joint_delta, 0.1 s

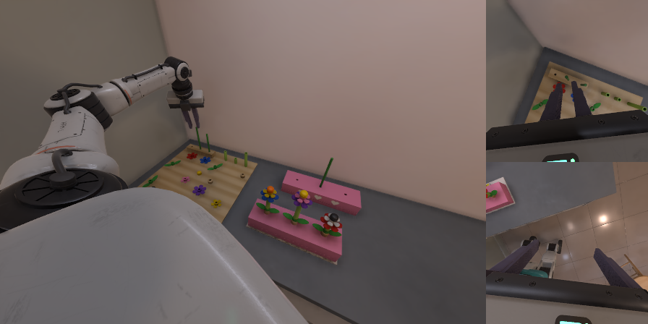R joints -29 130 54 112 128 -92 51, 366 -246 339, 0 0 -100, 0 -100 0, 128. L joints 70 89 -63 68 76 -80 35, 393 752 187, 19 28 -94, 83 -56 0, 22. Torso joints 392. Base. Head 51 40. Camera 124 66 551, 48 60 -64, 78 -63 0

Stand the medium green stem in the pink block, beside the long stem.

L481487488475508535494500 B500500500
